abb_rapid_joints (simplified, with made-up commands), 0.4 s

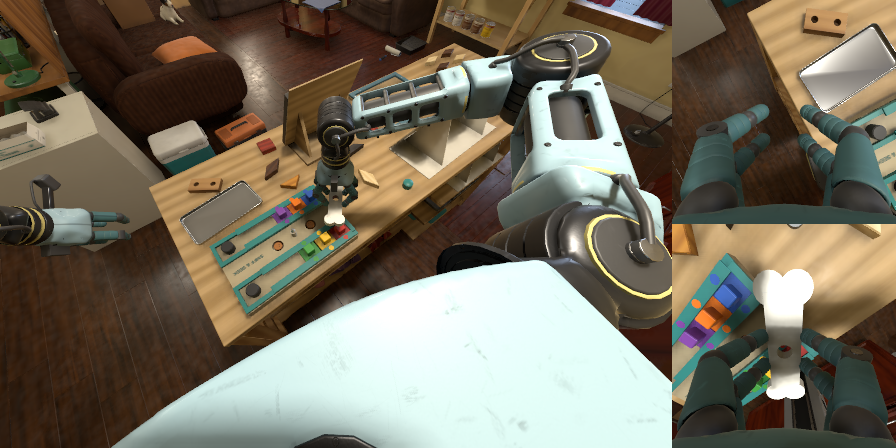R joints 98 53 -112 116 -92 74 4, 419 -192 122, 0 0 -100, -52 -85 0, 30, tips 19 -23 130, 19 24 131, -19 24 131, -19 -22 131. L joints 103 69 -113 106 -98 54 -68, 543 301 165, 40 -13 -90, -31 -95 0, 32, tips 19 24 131, 19 -23 131, -19 -24 131, -19 24 131. Torso joints 823. Base. Camera 112 -30 605, 43 -23 -88, -47 -88 0
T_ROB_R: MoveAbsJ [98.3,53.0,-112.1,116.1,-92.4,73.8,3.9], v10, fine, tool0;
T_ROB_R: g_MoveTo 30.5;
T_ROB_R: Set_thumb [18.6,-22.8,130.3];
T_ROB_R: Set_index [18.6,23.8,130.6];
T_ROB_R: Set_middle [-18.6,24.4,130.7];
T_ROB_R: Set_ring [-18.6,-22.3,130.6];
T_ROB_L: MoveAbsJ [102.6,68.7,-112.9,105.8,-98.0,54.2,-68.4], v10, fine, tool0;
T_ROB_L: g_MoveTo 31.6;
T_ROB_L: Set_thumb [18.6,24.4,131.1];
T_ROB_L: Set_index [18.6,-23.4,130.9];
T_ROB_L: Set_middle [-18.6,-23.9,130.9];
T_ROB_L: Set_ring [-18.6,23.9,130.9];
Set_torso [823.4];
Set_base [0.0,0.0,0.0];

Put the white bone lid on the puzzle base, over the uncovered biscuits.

T_ROB_R: MoveAbsJ [96.2,33.2,-110.1,109.1,-90.2,72.5,53.8], v300, fine, tool0;
T_ROB_R: g_MoveTo 15.2;
T_ROB_R: Set_thumb [18.6,-12.8,127.3];
T_ROB_R: Set_index [18.6,5.8,124.5];
T_ROB_R: Set_middle [-18.6,6.5,124.7];
T_ROB_R: Set_ring [-18.6,-6.2,124.7];
T_ROB_L: MoveAbsJ [102.8,68.7,-113.1,105.9,-97.9,54.2,-68.4], v10, fine, tool0;
T_ROB_L: g_MoveTo 32.1;
T_ROB_L: Set_thumb [18.5,24.6,131.2];
T_ROB_L: Set_index [18.6,-23.4,131.0];
T_ROB_L: Set_middle [-18.6,-24.7,131.1];
T_ROB_L: Set_ring [-18.6,24.7,131.2];
Set_base [0.0,-0.1,0.0];
